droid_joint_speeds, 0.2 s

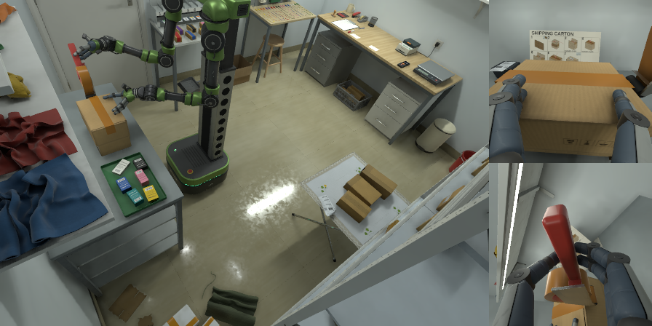R joints 27 3 105 106 -61 62, 645 -300 369, 95 26 -18, 0 -59 -81, 15, tips 0 -19 145, 12 12 144, -12 15 146. L joints -30 -8 104 23 -20 72, 588 -5 227, 97 5 -22, 4 -100 -7, 126, tips 0 75 146, 12 -74 147, -12 -75 146. Torso joints 715. Base. Camera 809 1331 1333, -46 -43 -77, -81 57 16

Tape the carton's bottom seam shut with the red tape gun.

[-0.08, -0.05, -0.07, 0.21, 0.08, -0.09, 1.00, 0.000, 0.000, 0.000, 0.000, 0.000, 0.000, 0.000, 0.000, 0.000, 0.00, 0.00, 0.00, 0.00, 0.00, 0.00, 0.00, 0.000, 0.000, 0.000, 0.000, 0.000, 0.000, 0.000, 0.001, 0.005, 0.000, 0.000, 0.000, 0.00]
